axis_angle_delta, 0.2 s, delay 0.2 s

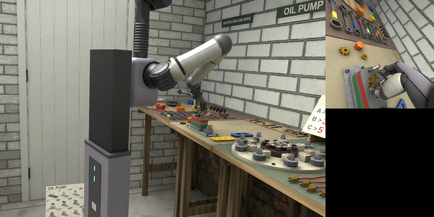R 435 -13 938, 2 -1 -100, 97 23 2, 23, tips 12 23 104, 18 58 105, 3 58 105, -11 54 102. Base. Camera -648 -1105 1203, 60 79 -16, 80 -60 6

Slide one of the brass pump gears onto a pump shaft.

position: 0.0 0.0 0.0; gripper: 2.2; thumb: 0.0 -0.1 0.0; index: 0.0 0.1 0.0; middle: 0.0 0.1 0.0; ring: 0.0 0.0 0.0
